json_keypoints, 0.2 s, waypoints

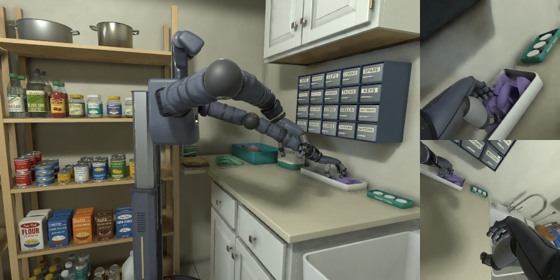R 501 -195 1122, 0 0 -100, 100 1 0, 39, tips 15 20 124, 21 74 125, 4 74 125, -13 74 122, -28 76 109. L 827 170 935, 36 0 -93, -93 1 -36, 35, tips 15 -21 125, 21 -72 126, 4 -72 126, -13 -73 122, -27 -76 109. Base. Camera 288 -1078 1286, -9 99 -13, 100 10 1
{"right": {"points": [501.6, -195.7, 1241.8, 472.0, -195.6, 1121.9, 530.6, -195.1, 1121.7], "thumb": [15.2, 20.2, 124.2], "index": [21.2, 73.7, 125.1], "middle": [3.8, 74.0, 124.9], "ring": [-12.6, 74.2, 122.0], "little": [-27.6, 76.0, 109.4]}, "left": {"points": [784.0, 170.2, 1047.3, 801.2, 170.2, 925.4, 852.8, 169.7, 945.2], "thumb": [14.7, -21.4, 124.5], "index": [21.0, -71.7, 125.7], "middle": [3.7, -71.7, 125.6], "ring": [-13.0, -72.5, 121.9], "little": [-27.4, -75.5, 109.5]}, "base": [0.0, 0.0, 0.000]}

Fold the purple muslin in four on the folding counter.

{"right": {"points": [501.7, -195.7, 1241.9, 472.0, -195.6, 1122.0, 530.6, -195.1, 1121.8], "thumb": [15.3, 20.0, 124.2], "ring": [-12.6, 74.2, 121.9], "little": [-27.5, 75.9, 109.3]}, "left": {"points": [783.2, 171.1, 1045.1, 804.8, 171.1, 924.9, 847.6, 170.7, 941.3], "thumb": [14.7, -26.4, 124.5], "index": [21.0, -65.7, 125.7], "middle": [3.7, -65.7, 125.6], "ring": [-13.0, -66.5, 121.9], "little": [-27.4, -71.5, 109.5]}}
